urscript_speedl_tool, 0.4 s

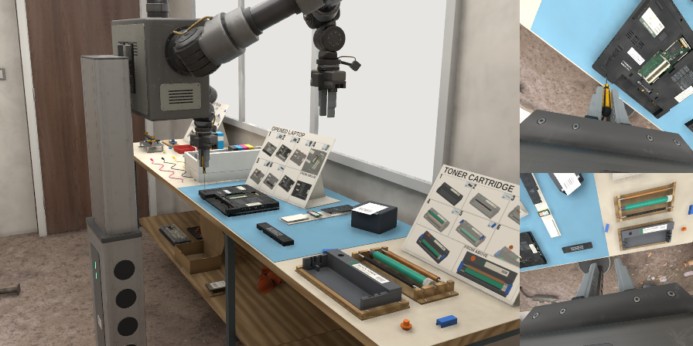R 195 216 1611, 0 100 0, 48 0 -88, 30. L -224 504 2196, 0 100 1, 80 1 -60, 14. Base. Camera 1457, 0 24 97, 100 0 0

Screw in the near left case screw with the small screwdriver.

speedl(in_tool([0.000, 0.000, 0.000, 0.00, 0.00, 0.00]), a=5) # right
rq_move(186) # right
speedl(in_tool([0.001, -0.004, 0.000, -0.02, 0.00, 1.20]), a=5) # left
rq_move(255) # left
set_base([0.000, 0.000, 0.000])
